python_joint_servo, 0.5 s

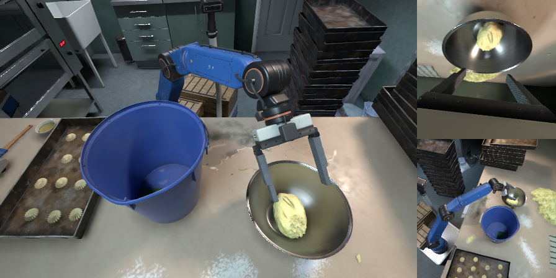R joints -60 28 50 -16 55 30, 804 746 184, 55 52 -65, -60 79 12, 120. Camera 1078 652 637, -57 -29 -76, -39 92 -6
arm.servo_j([-1.054, 0.486, 0.865, -0.272, 0.968, 0.518])
arm.gripper.move(0.120)

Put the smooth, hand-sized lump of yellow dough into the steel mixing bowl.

finish()
